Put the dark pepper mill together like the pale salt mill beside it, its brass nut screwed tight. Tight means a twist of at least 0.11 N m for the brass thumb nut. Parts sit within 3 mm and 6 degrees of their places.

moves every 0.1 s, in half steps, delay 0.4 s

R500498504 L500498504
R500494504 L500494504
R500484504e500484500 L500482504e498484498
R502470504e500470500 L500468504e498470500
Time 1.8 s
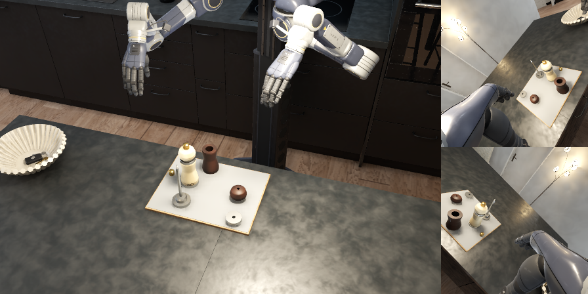C541 R425706575501600499488499401096t515488623i521606624m504606625r487607622l472604602e421705660 L536691532500600500569500573096t515512623i521394624m504394625r487393622l472396602e610689572

R502456504e500458498 L500456504e498458498
R500448504e501452494 L502448504e496452496
R500448504e500452496 L502448504e496454496
R500454502e500456498 L500454504e498456498
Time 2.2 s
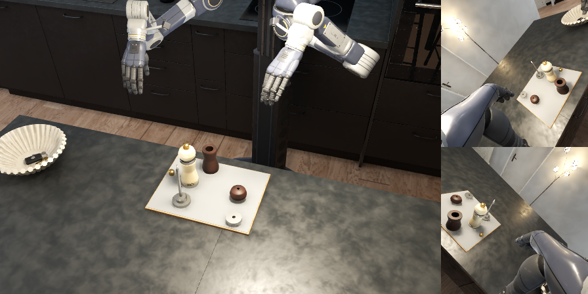C541 R425704575501600500488500401096t515488623i521606624m504606625r487607622l472604602e420703660 L536689532500600500569500573096t515512623i521394624m504394625r487393622l472396602e610688572

R500460502e500460500 L500460504e498460498
R500462504e500462500 L500462502e498462498
R500464504e500464500 L500462502e498464498
R502464504e500464500 L500462504e498464498
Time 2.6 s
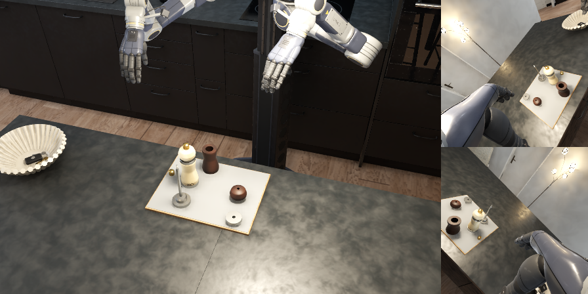C541 R425693575501600500488500401096t515488623i521606624m504606625r487607622l472604602e420693660 L536678532500600500569500573096t515512623i521394624m504394625r487393622l472396602e610678571

R502462504e502464500 L499462506e498464498
R500462504e502464500 L500462504e500462500
R500472504e502468502 L500470504e502468502
R500486504e502482502
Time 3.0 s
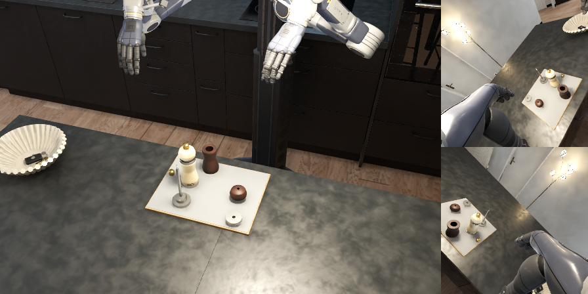C541 R425684575501600500488500401096t515488623i521606624m504606625r487607622l472604602e420684660 L536669532500600500569500573096t515512623i521394624m504394625r487393622l472396602e610669571

L500496504
hold
hold
hold
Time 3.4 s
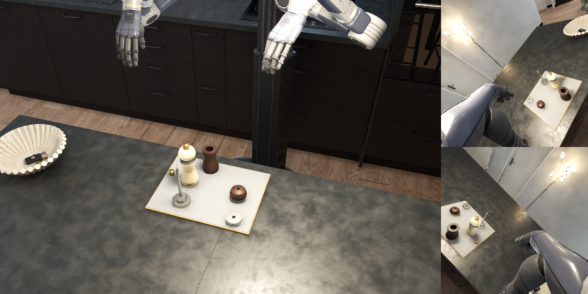C541 R425678575501600500488500401096t515488623i521606624m504606625r487607622l472604602e420677660 L536663532500600500569500573096t515512623i521394624m504394625r487393622l472396602e610661572

hold
B503502505
B510506516
B520511529
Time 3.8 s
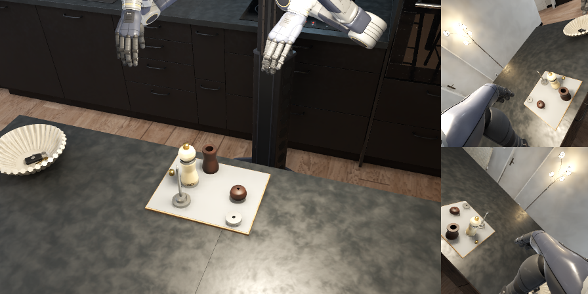C541 R425678575501600500488500401096t515488623i521606624m504606625r487607622l472604602e421676660 L536663532500600500569500573096t515512623i521394624m504394625r487393622l472396602e610661572

B529516542
B536521553
B541525562
B544527568
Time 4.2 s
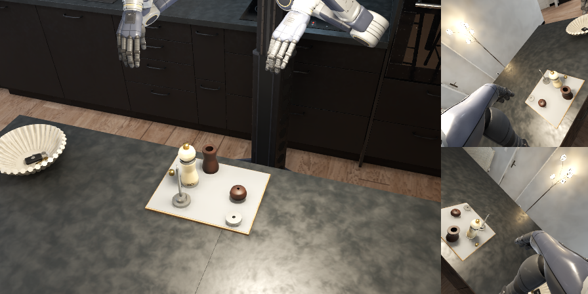C541 R428677570501600499491499400096t515488623i521606624m504606625r487607622l472604602e421676656 L540662530500600500566500575096t515512623i521394624m504394625r487393622l472396602e612661571

B546528571
B546529571
B545528568
B541525563
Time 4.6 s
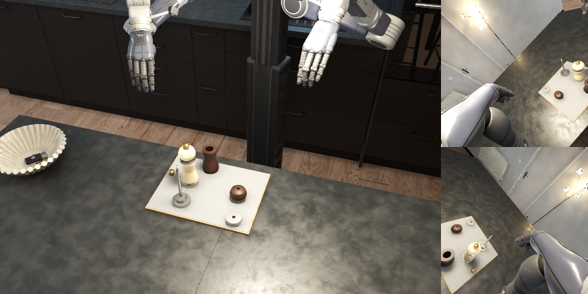C541 R443678532501600500508500400096t515488623i521606624m504606625r487607622l472604602e421676621 L560663513500600500552499585096t515512623i521394624m504394625r487393622l472396602e624661567

B536522556
B530518545
B522512533
B513507520
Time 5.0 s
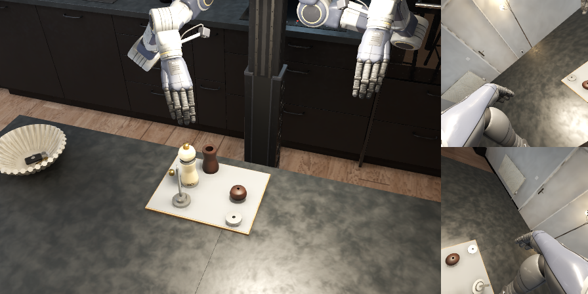C541 R473678493501600500530500405096t515488623i521606624m504606625r487607622l472604602e432676574 L592663499500600500533500594096t515512623i521394624m504394625r487393622l472396602e641661566

hold
hold
hold
hold
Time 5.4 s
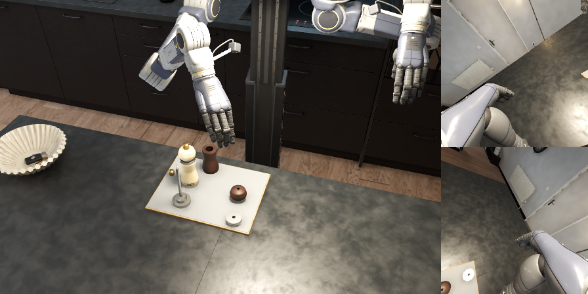C541 R494678472500600500542500409096t515488623i521606624m504606625r487607622l472604602e444676545 L611663494500600501521499598096t515512623i521394624m504394625r487393622l472396602e652661568

hold
hold
hold
hold
